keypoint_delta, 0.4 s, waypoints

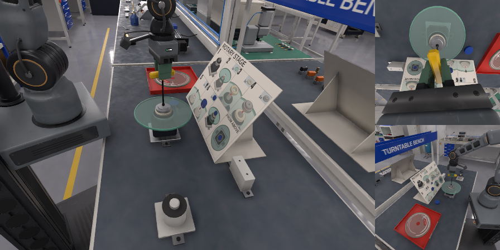R -58 269 583, 1 100 0, -45 1 89, 17. Base. Camera 511, 4 63 78, 100 -6 0

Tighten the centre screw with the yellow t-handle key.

R499492500501501525498501476 B500500500
